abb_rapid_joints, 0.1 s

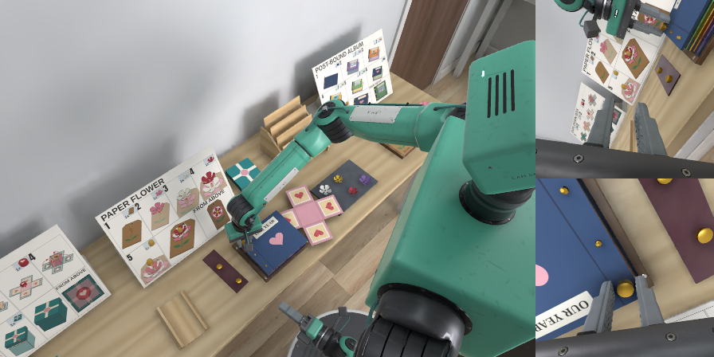R joints 57 17 -103 73 -118 62 -75, 542 -66 861, 1 -1 -100, 62 79 0, 25. L joints -19 24 -57 92 68 57 41, 317 85 919, 99 -16 -3, -5 -15 -99, 23. Torso joints 912. Base. Camera 192 444 2068, 27 -52 -81, -88 -48 1
T_ROB_R: MoveAbsJ [56.8,17.2,-102.7,72.9,-118.0,61.5,-75.2], vmax, fine, tool0;
T_ROB_R: g_MoveTo 24.7;
T_ROB_L: MoveAbsJ [-18.7,24.3,-57.0,92.3,68.3,56.8,41.4], vmax, fine, tool0;
T_ROB_L: g_MoveTo 23.5;
Set_torso [911.6];
Set_base [0.0,0.0,0.0];

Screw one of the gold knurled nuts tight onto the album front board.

T_ROB_R: MoveAbsJ [59.2,16.7,-106.6,72.6,-114.8,59.2,-101.6], vmax, fine, tool0;
Set_base [0.0,0.1,0.0];
